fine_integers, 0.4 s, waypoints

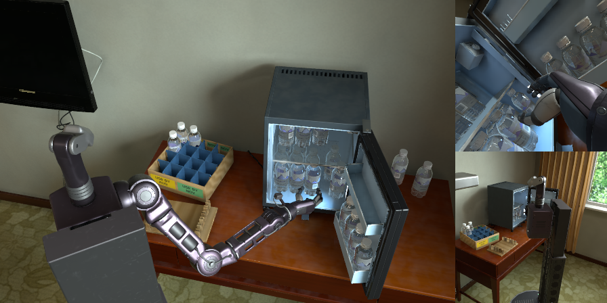R 34 -744 213, 73 -69 -6, -69 -73 0, 41, tips 12 12 105, 20 66 105, 5 66 105, -8 34 56, -18 33 50. Base. Camera -906 -26 1425, 69 -30 -66, -42 -91 -3
3405,-74430,21278,18401,-7355,17319,4124,1246,1239,10452,1972,6611,10546,488,6636,10527,-798,3361,5556,-1796,3285,5010,0,0,0

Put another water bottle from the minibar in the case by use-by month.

3388,-76487,21264,18182,-7919,16784,4103,1258,1173,10454,1975,6608,10548,444,6717,10504,-804,3393,5564,-1800,3295,5002,14,15,2
